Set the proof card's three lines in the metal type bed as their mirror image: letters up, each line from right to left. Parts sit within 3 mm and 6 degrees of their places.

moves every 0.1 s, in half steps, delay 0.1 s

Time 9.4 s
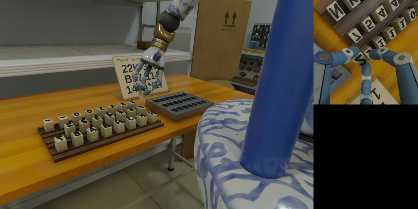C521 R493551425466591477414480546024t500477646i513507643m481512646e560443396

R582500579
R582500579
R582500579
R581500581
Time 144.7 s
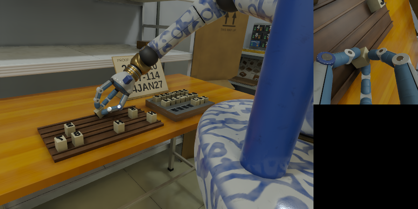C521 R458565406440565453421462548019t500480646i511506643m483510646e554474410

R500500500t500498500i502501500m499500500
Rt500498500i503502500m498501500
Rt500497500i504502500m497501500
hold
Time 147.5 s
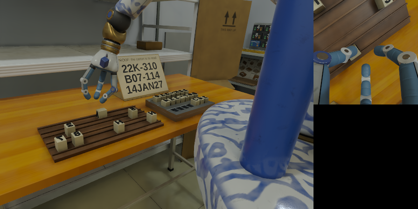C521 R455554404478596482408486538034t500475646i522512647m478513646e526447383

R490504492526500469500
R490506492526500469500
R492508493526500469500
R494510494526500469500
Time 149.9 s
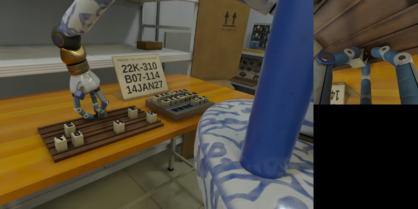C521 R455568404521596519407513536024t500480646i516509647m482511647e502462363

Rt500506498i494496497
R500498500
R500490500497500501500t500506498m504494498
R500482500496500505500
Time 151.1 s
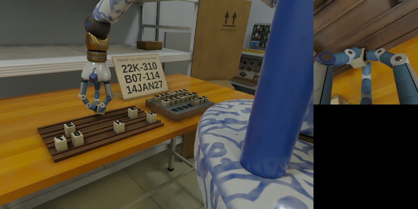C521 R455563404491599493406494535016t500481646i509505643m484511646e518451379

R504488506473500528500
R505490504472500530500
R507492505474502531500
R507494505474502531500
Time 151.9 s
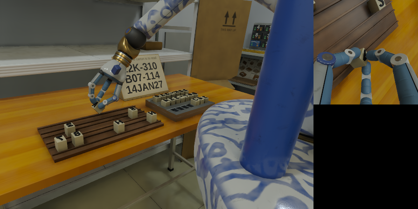C521 R456559404452579461415469542016t500481646i509505643m484510646e545461403

R505512504482500521500
R501514503491500512500
R501516498496500505500
R502514501
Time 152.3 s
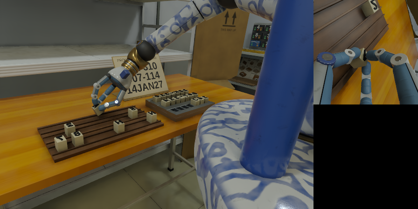C521 R456562405441565452420462547016t500481646i509505643m484510646e553474410

R505512504
R508510507
R510508508
R510508508t500504498m503494498
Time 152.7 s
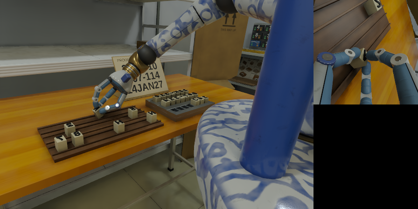C521 R457564406441564451420462547016t500481646i509505643m484510646e554475411

R507506505t500501499m501498499
Rt500499500m499500500
Rt500499500i501501500m499501500
Rt500498500i502501500m498501500
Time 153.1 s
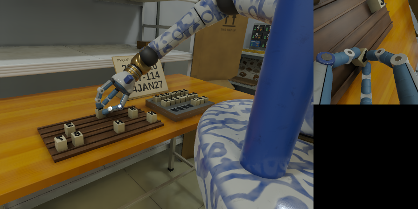C521 R458565407440564451420462547017t500480646i509505643m483511646e555476411

Rt500497500i503502500m498501500
Rt500495500i507504501m496502500
Rt500497500i509505502m497501500
Ri509505503m497500500
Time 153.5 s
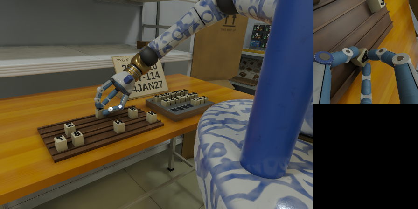C521 R458565407441564451420462547024t500477646i512507643m481513646e555476411

hold
R500496500i504503502
R500484500
R500472500t500497500i504503500m497502500
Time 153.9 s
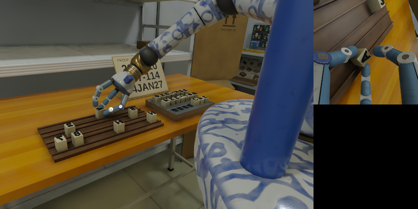C521 R458565407441564452420462547033t500475646i521512646m478513647e555475411

R501474498499508497500t500496500i504502500
R500482500499516496500
R498490499499526491500
R498494499500532489500
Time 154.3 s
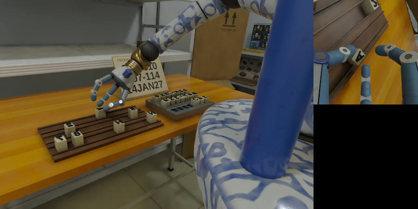C521 R458560407439565455422463551040t500472646i524514646m476514647e556471410

R499496497498536489500
R501496498498536489500
R500496500498536489500
R498496499500536489500
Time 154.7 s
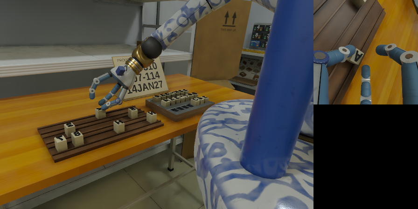C521 R458559407435570469435470569041t500471646i525514646m475514647e557463407

R498496499500536489500
R499496497498536489500
R499496497498536489500
R499496497500536489500
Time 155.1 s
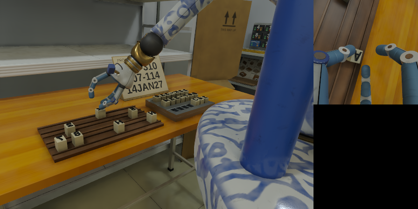C521 R458559407435575488455476586041t500471646i525514646m475514647e553453402

R498496499500536489500
R498498499498536487500
R499498497498536487500
R499496496500536489500
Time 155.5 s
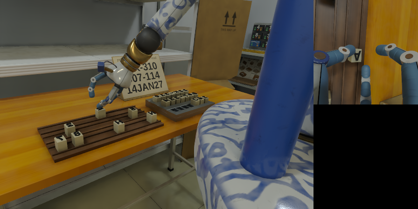C521 R457559408440580501475479594041t500471646i525514646m475514647e548448396

R501498496500536489500
R499498497498536487500
R497500497498536487500
R499500496498536487500
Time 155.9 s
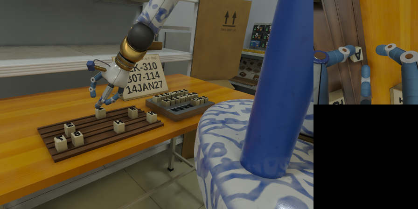C521 R458558408448584515498482598041t500471646i525514646m475514647e537440385

R501502496498536487500
R499500496500536487500
R499498497500536487500e402514347
R499496497500536489500e409534346
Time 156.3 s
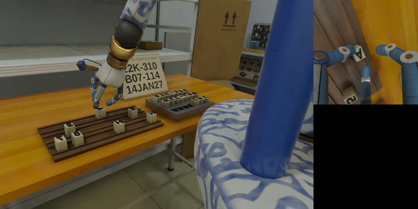C521 R458559407461589525522482596041t500471646i525514646m475514647e520437363

R497496497500534489500
R499498497502530488500
R500500500502520490500
hold
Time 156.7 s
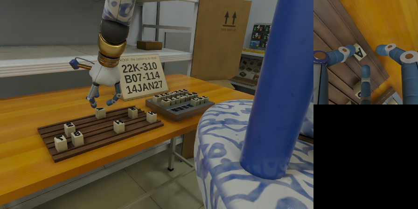C521 R458558407474591532543481588041t500471646i525514646m475514647e505444336

hold
hold
R497514503502498501500
R492528505
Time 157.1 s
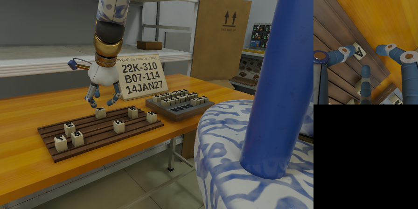C521 R458558407478592533546480587041t500471646i525514646m475514647e503447333

R492530505500498500500
R497522503t500502500i498499500m502499500
R499514502t500504500i496498500m504497500
R499508502
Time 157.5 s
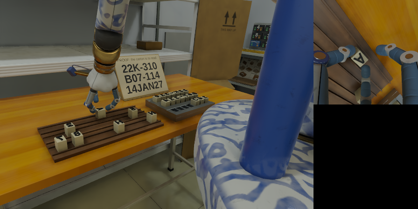C521 R457563408477591533545479587041t500471646i525514646m475514647e501450336

Rt500504500i496498500m504497500
R500498500t500502500i499499500m501500500
R500482500t500502499i496498498m505498498
R504462501t500505498i494496497m508495496
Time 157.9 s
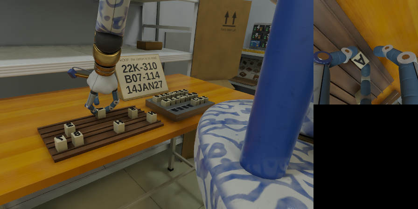C521 R457564408477591533545479587032t500475646i521512646m479512647e501450337

R525442507
R550436516500498500500i496498499m505495498
R566454522500496500500t500505498
R570480523500494500500t500506498m504494498
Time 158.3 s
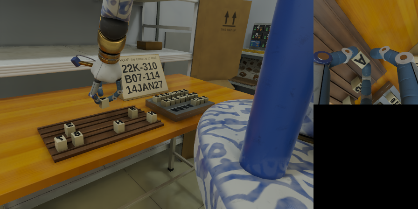C521 R463553410476591533544480587026t500476646i515508644m482512646e509439338

R565498521498482499500i499499500e551458565
R555500518498470499500
R551500517500462500500
R550498516500460500500
